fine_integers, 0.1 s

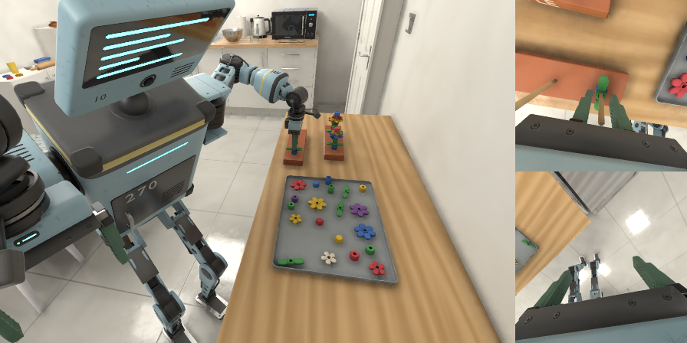R 420 -269 1145, 0 0 -100, 0 -100 0, 110. L 185 598 863, 0 0 -100, 44 -90 0, 31. Base. Camera 712 -247 1429, -54 61 -58, 77 64 -5
42004,-26868,114506,31410,-3,-1,11000,18518,59763,86288,30594,7006,-18,3078,0,0,0

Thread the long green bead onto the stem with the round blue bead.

41978,-26916,114508,31414,-4,2,11000,18692,59626,90997,30539,7271,-13,3078,-6,0,0
